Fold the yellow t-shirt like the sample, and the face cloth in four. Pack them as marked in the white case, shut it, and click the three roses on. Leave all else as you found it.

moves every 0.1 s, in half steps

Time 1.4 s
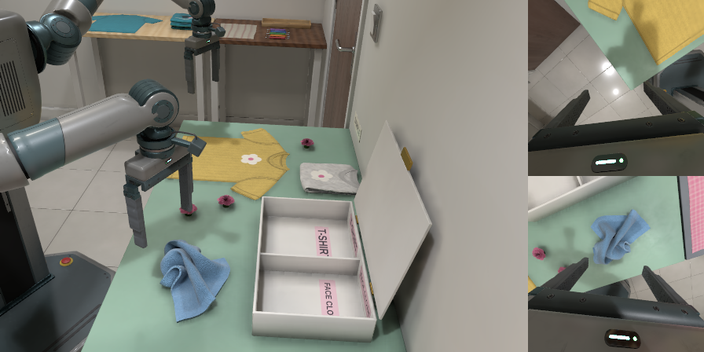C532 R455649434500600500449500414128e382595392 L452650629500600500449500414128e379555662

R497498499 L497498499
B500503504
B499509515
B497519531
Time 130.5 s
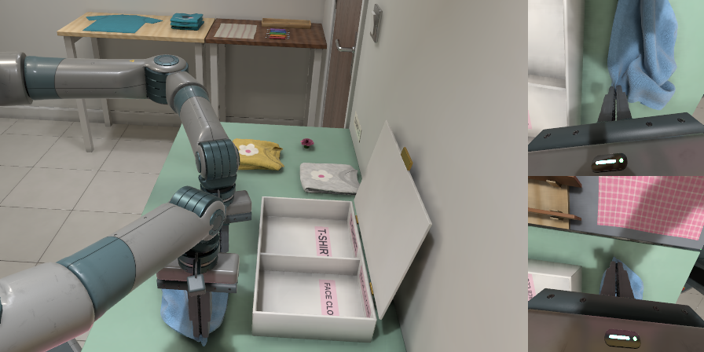C532 R478672388500600500400500504004e428593320 L482677438500600500403500475004e444600514

R493450508 L488426512500522500500
R491442509 L484418517502522499500
R486434513 L480414518501520502500
R484428517e500460509 L477414522501518502500e494450520
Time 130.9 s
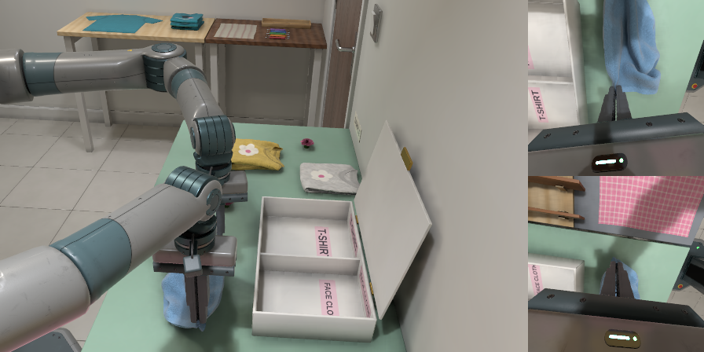C532 R477663390500600500400500504004e427589320 L479664441500600500401500486004e443594517

R478424519e500456509 L474414524501516502500
R475422521 L470416525500514500500
R468420522 L467418524500514500500
R467420520 L465418525500514500500
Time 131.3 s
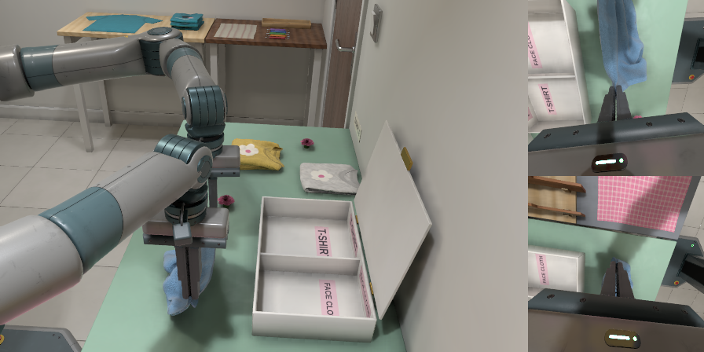C532 R473651393500600500400500504004e427581321 L475652444500600500400500493004e441585522

R464418522 L463420524500514500500
R464418522 L462420522500514500500
R461420521 L457422522501514502500
R459420522 L457422522501514502500
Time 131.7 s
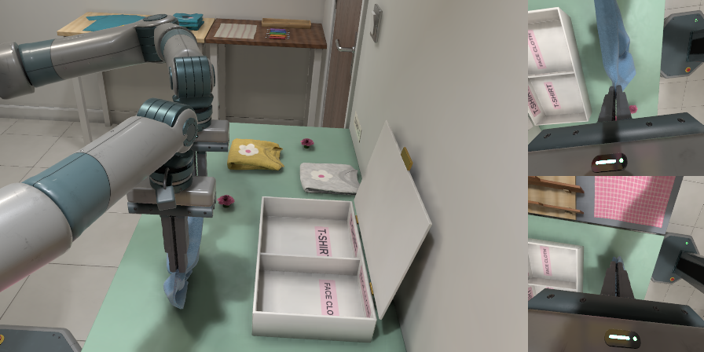C532 R467639396500600500400500504004e426575322 L469640448500600500400500500004e439579527

R456424519 L453424522e483458524
R451426519 L450426521e482456522
R448428516 L447428519
R443430516e486454504 L443430516500502500500
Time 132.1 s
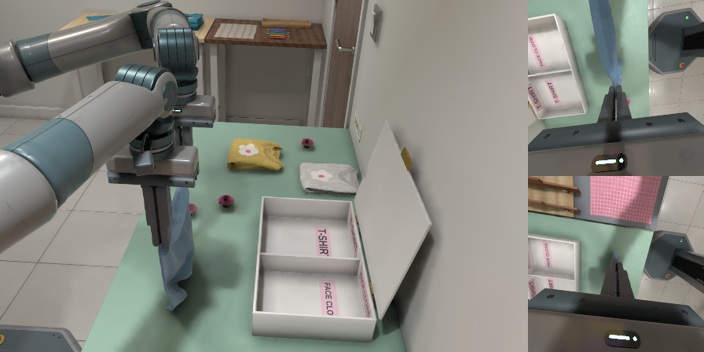C532 R460627399500600500400500504004e424568323 L462628451500600500400500503004e436572531

R441432515 L442432517
R438436514 L436436515
R437442512 L438442514
R439450511 L440450513
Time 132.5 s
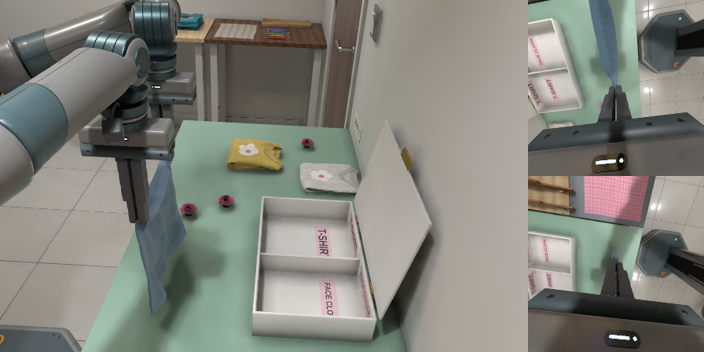C532 R451618401500600500400500504004e422561322 L453618454501600500400501504004e433566534

R446460508 L447460510
R456468505 L457470507
R470480503 L470480503
hold
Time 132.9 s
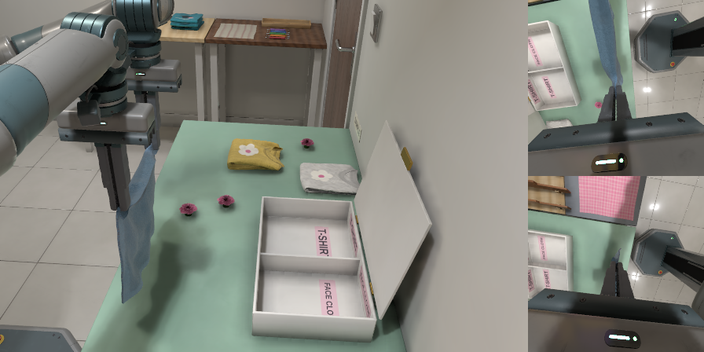C532 R445613402500600500400500504004e420557322 L447614455500600500400500504004e431563536

hold
hold
hold
hold
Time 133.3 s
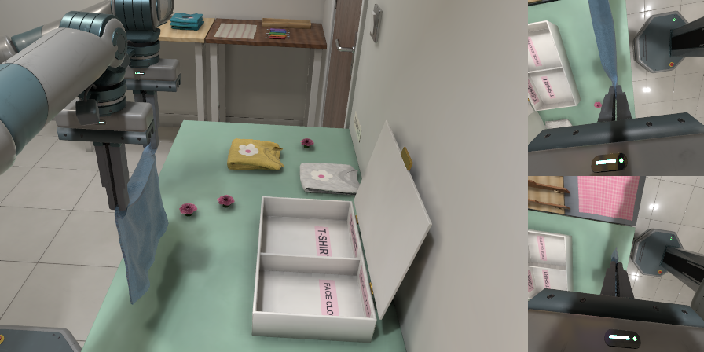C532 R445613402500600500400500504004e420557322 L447614455500600500400500504004e430563536

hold
hold
L497500499
hold
